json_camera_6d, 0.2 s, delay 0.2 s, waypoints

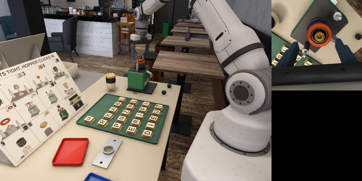R 26 -201 1025, -3 89 46, 90 -18 40, 74. Base. Camera 500, 2 -89 -46
{"arm": {"position": [0.026, -0.201, 1.025], "rotation": [-0.437, -0.423, 0.794, 0.899, -0.176, 0.401], "gripper": 0.074}, "base": [0.000, 0.000, 0.000]}

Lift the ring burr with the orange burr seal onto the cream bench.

{"arm": {"position": [0.027, -0.168, 1.054], "rotation": [-0.450, -0.424, 0.786, 0.893, -0.189, 0.409], "gripper": 0.074}, "base": [0.000, 0.000, 0.000]}
